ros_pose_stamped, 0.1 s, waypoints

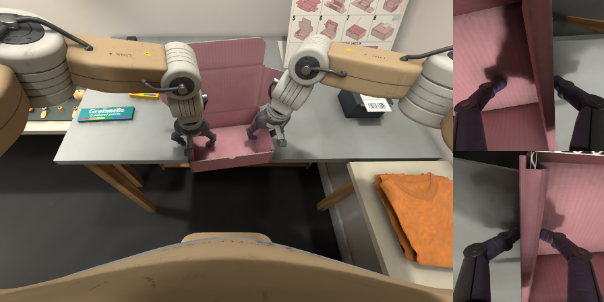R 450 -111 23, 16 12 -98, -14 99 10, 22, tips 0 -17 144, 0 21 145. L 427 97 21, 17 5 -98, -1 100 5, 61, tips 0 39 146, 0 -39 146. Base. Head 0 60. Camera 85 0 563, 50 0 -87, 0 -100 0
right_pose: {position: {x: 0.4500, y: -0.1113, z: 0.0235}, orientation: {x: -0.067, y: 0.993, z: 0.054, w: 0.085}}
right_gripper: {position: 0.0217}
right_thumb: {thumb_x: 0.0000, thumb_y: -0.0172, thumb_z: 0.1444}
right_index: {index_x: 0.0000, index_y: 0.0211, index_z: 0.1451}
left_pose: {position: {x: 0.4269, y: 0.0968, z: 0.0211}, orientation: {x: -0.001, y: 0.996, z: 0.027, w: 0.087}}
left_gripper: {position: 0.0610}
left_thumb: {thumb_x: 0.0000, thumb_y: 0.0391, thumb_z: 0.1461}
left_index: {index_x: 0.0000, index_y: -0.0385, index_z: 0.1465}
base: {forward: 0.0000, left: 0.0000, turn_left: 0.000}
head: {pan: 0.000, tilt: 1.046}

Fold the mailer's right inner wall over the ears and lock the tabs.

right_pose: {position: {x: 0.4504, y: -0.1151, z: 0.0216}, orientation: {x: -0.058, y: 0.985, z: 0.148, w: 0.073}}
right_gripper: {position: 0.0055}
right_thumb: {thumb_x: 0.0000, thumb_y: -0.0033, thumb_z: 0.1382}
right_index: {index_x: 0.0000, index_y: -0.0053, index_z: 0.1347}
left_pose: {position: {x: 0.4246, y: 0.1001, z: 0.0110}, orientation: {x: -0.001, y: 0.996, z: 0.039, w: 0.084}}
left_gripper: {position: 0.0664}
left_thumb: {thumb_x: 0.0000, thumb_y: 0.0390, thumb_z: 0.1461}
left_index: {index_x: 0.0000, index_y: -0.0438, index_z: 0.1493}
base: {forward: 0.0001, left: -0.0006, turn_left: 0.000}
head: {pan: 0.000, tilt: 1.044}
